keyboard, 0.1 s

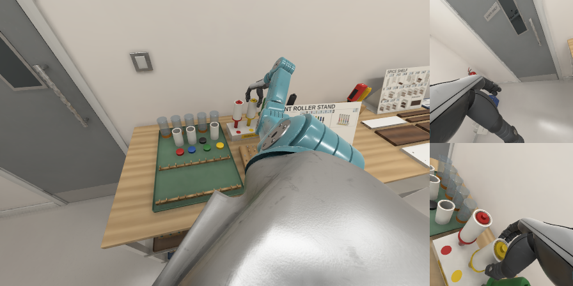R 210 405 705, 1 100 -1, -57 1 82, 59, tips 15 10 125, 21 83 125, 4 84 125. L -536 88 -141, 0 100 0, 85 0 -53, 96, tips 15 12 123, 21 -106 124, 4 -106 125. Base. Head -58 46. Camera 617, 0 72 70, 100 0 0

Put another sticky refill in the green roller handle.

R> a6 r15 w1
